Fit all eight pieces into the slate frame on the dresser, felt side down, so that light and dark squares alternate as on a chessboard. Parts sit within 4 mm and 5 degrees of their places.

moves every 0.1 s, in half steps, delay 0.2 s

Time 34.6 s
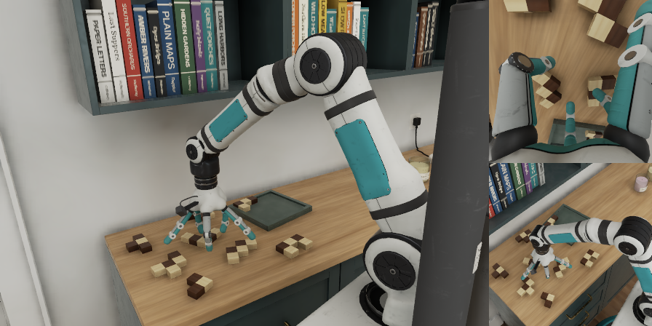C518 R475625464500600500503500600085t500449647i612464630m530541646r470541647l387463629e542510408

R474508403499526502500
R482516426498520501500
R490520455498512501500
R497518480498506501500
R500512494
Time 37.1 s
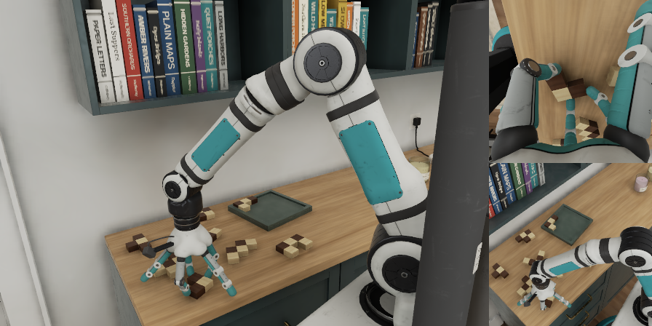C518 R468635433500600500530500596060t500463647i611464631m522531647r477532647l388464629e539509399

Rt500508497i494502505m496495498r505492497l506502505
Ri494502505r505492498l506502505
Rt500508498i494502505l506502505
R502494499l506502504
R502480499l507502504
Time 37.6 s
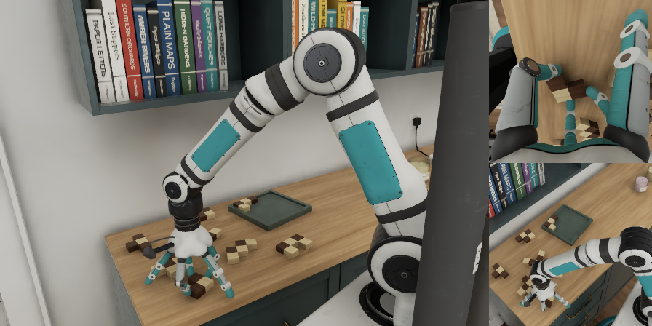C518 R468636433500600500530500596058t500464646i603466637m522529646r478531646l396466636e539509399

R503466503501498502500l507502504
R510456516501494502500m496498499r506491497l507502504
R518456535500490500500
R534468572499478498500l505502503
R546480604500468500500l505501502
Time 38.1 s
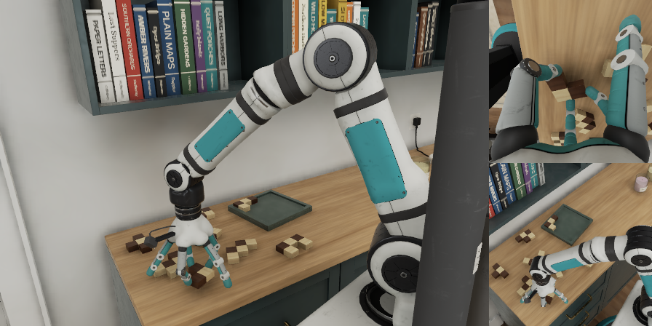C518 R469628436500600500526500596057t500464646i600468640m521529645r477531647l406469642e543507398

R554492618500464500500
R555496620500464500500
R555498620500464500500
R555498620502462499500
R555500620501462498500m495499499
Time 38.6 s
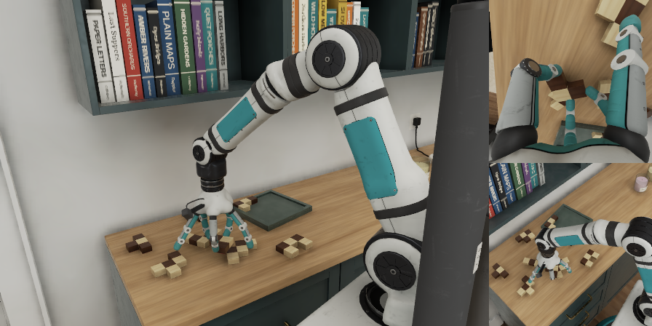C518 R482625465499600499496501600057t500464646i600468640m521529646r477531647l411471645e546508406

R554500618501464498500
R555498620502464499500
R555498620502462499500
R555498620502462499500
R554498618502464499500
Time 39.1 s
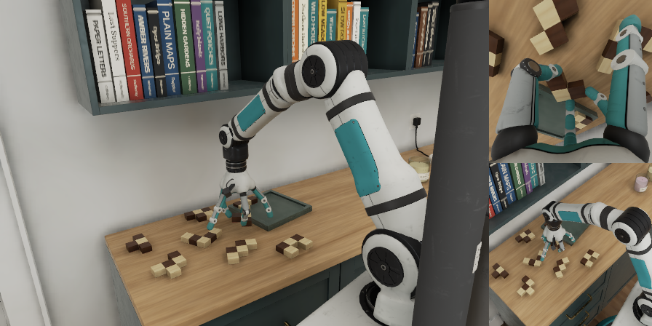C518 R498625502500600499457501590058t500464646i600468640m520529646r476531647l411471645e546516425

R554498618502464499500
R554500618502464499500
R554500618502464499500
R551498615502464499500
R545500598502468499500r508491496
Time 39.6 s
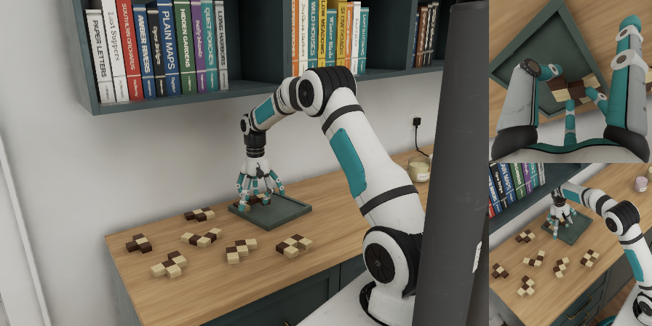C518 R513625535501600499429501570058t500464646i600468640m520529646r476531647l411471645e548530445

R535504576502476499500
R524504550502484499500
R514504527502490501500
R505504511m497499500
R501502502
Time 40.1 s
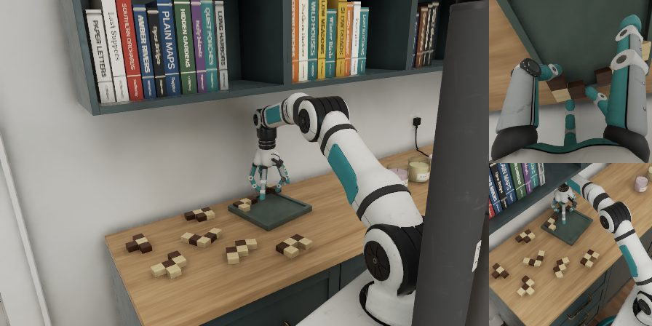C518 R522626554501600500416501554057t500464646i600468640m520529646r477531647l411471645e550546457

R499498498502500499500
R499498498
hold
hold
hold
hold
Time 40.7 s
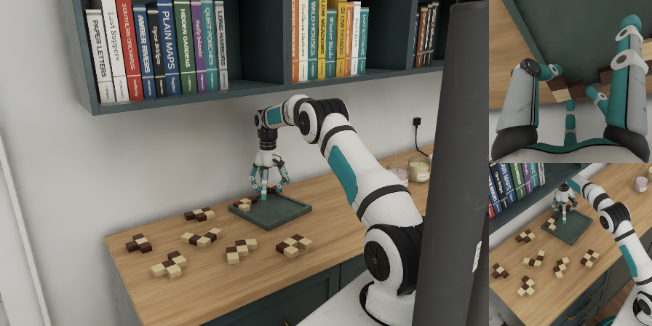C518 R522627554501600500415500553058t500465646i600468640m521529646r477531647l411471645e550546458

hold
R501498496
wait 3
R499500496500498500500
R498504494500494500500
R501506496
R501508498
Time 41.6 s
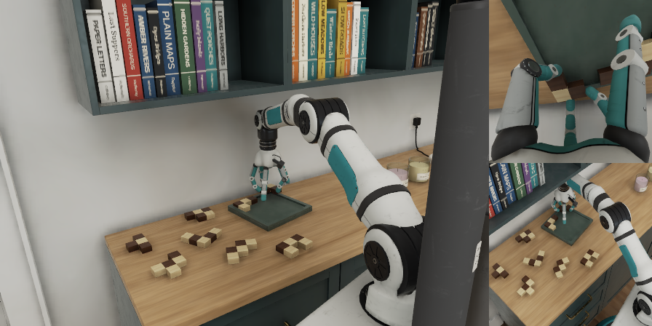C518 R522627554501600500415500553058t500465646i600468640m521529646r477531647l411471645e550546457

R501510498
R501510498
R501508498
R501508498
R501506502
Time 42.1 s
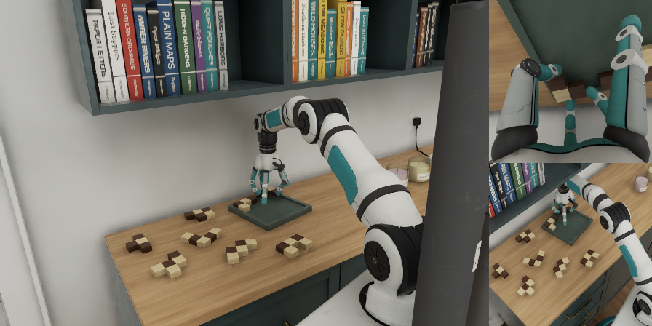C518 R521630554501600500414500551058t500465646i600468640m521529646r477531647l411471645e550546458

R501506504
R501504502
R500502500
hold
Rt500506498m495500499r507492497
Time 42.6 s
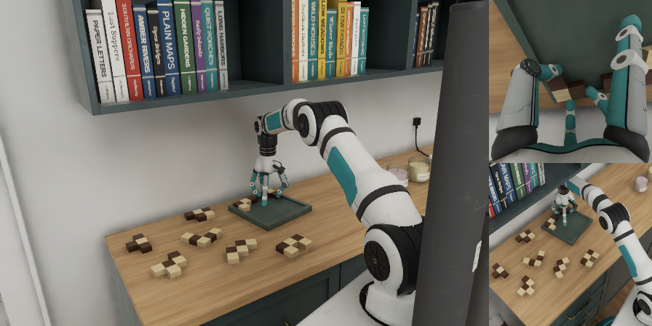C518 R522632555501600500414500551058t500465646i600468640m521529646r477531647l411471645e549548459

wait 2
Rt500503499m498500500r503496499
Rt500501500m501500500r501500500
Rt500499500r500501500
Rm500501500r500501500
Rt500499500m500502500r499501500
Rt500499500i501500499m501502500r499502500l498500499
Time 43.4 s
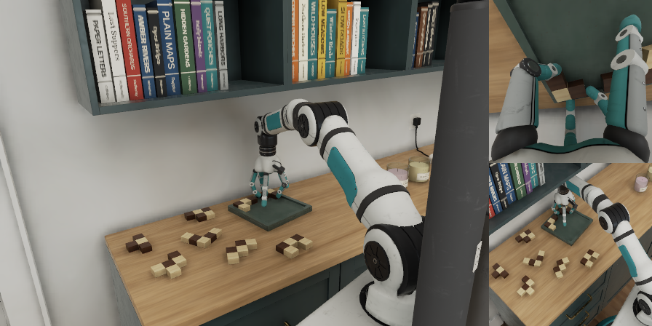C518 R521632555501600501414500551060t500462647i600468640m522529646r477532646l411471645e549548459

Rt500495500m503504500r497505500l497499499
Ri502499499r496505500
Rr496505501
Rt500500499
Rt500501500
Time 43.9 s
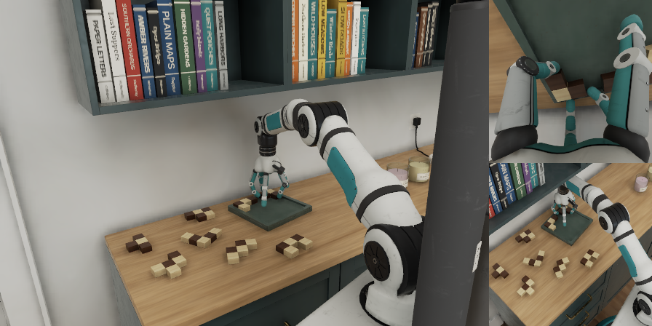C518 R521632555501600500414500551069t500458647i601467639m524534646r474535646l408470644e549548459

Rr498502500
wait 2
R501484498t500496500i505498496m502503500r497504500l490497494
R499470496500502500500i507498494l487496492
R485466490500508500500i507498494r500501500l487496492
R464472481500518500500i507498494r502498500l490497492
R433480468500534500500l491497493
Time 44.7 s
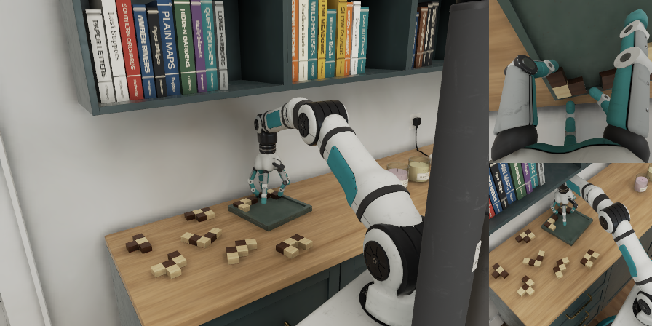C518 R521628554501600500415500552077t500455647i606465635m526536647r471540646l399467638e549546458

R411490455500548500500i504499497
R400496450500552500500
R400498450501552502500l499500499
R400498450501554502500i501500499
R400496450501554502500
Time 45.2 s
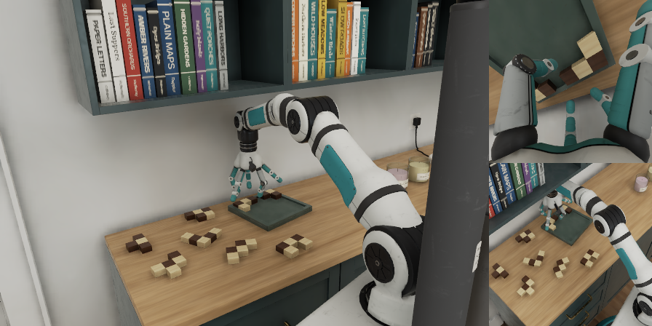C518 R499625544501600500441500581076t500454647i612464630m527537647r473538646l388463629e539544452

R400498450500552500500l498499498
R405502453498552501500i502499498
R419510460499544502500
R440516469501534502500l499500499
R466518480501520502500i500500499
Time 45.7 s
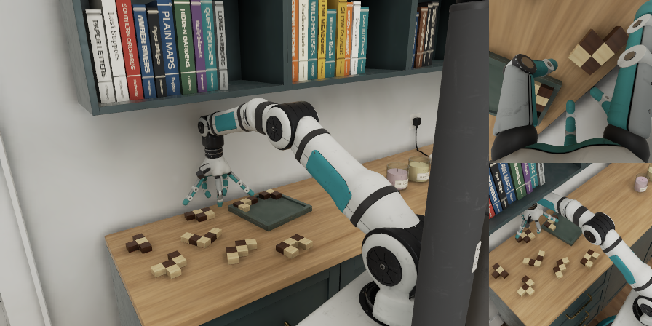C518 R474626532501600500483500599076t500454647i612464630m527537647r473538646l388463630e529546448

R485518492501508502500
R498510499i501500499
R502504499i502499498
hold
Ri503499497
